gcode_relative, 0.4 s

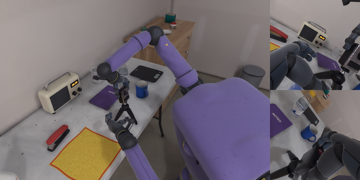R 450 -406 197, -14 13 -98, -71 -70 1, 62, tips 17 1 106, 26 79 107, 7 79 107. L 492 -308 115, -45 -84 -30, -88 47 1, 73, tips 17 4 106, 26 -85 106, 7 -85 106. Camera 591 376 812, -21 -77 -61, -97 26 0

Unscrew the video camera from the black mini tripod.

T1 G91 G1 X0.3 Y0.4 Z1.7 A0.0 B0.0 C0.0 S52.4
T1 M100 (thumb) 0.1 5.4 0.0
T1 M100 (index) 0.0 -2.9 0.1
T1 M100 (middle) 0.0 -1.0 0.1
T2 G91 G1 X0.0 Y0.0 Z0.0 A0.0 B0.0 C0.0 S74.0
